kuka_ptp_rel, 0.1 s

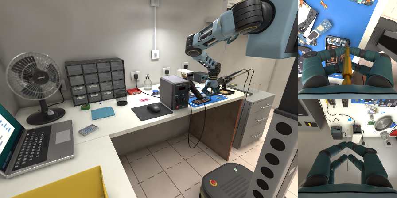R joints 117 68 -101 133 75 -78 -24, 473 -219 1169, 57 0 -82, 0 100 0, 0, tips 19 -7 130, 19 6 130, -19 9 130, -19 -7 131. L joints 68 7 -113 79 -109 62 -85, 388 -17 787, 0 -1 -100, -97 -24 0, 4, tips 19 10 109, 19 -10 109, -19 -6 107, -19 6 107. Torso joints 784. Base. Camera -331 857 1214, 82 -42 -39, -46 -89 -2

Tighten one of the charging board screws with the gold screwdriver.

L: PTP_REL {A1 0.54, A2 -0.77, A3 -0.71, A4 -1.01, A5 0.95, A6 -0.61, A7 -12.17}
L: GRIP(0.0)
